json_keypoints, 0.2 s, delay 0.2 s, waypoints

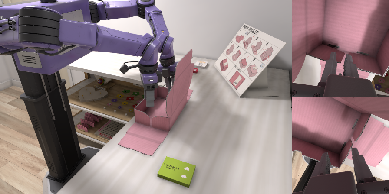R 496 -79 911, 0 1 -100, 48 -88 -1, 45. L 544 115 870, 21 -1 -98, -97 12 -21, 18. Base. Camera 736 -750 1336, -31 81 -50, 94 34 -3
{"right": {"points": [495.8, -80.2, 1031.4, 479.9, -50.6, 911.7, 511.3, -107.8, 911.1]}, "left": {"points": [518.6, 116.5, 987.2, 525.4, 117.3, 865.9, 562.2, 112.6, 873.9]}, "base": [0.0, 0.0, 0.000]}

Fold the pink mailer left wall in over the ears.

{"right": {"points": [508.6, -102.1, 1009.3, 508.9, -69.2, 889.4, 507.5, -134.5, 889.2]}, "left": {"points": [523.2, 118.7, 977.6, 526.9, 118.6, 856.1, 565.1, 113.7, 863.6]}, "base": [-0.1, 0.0, 0.000]}
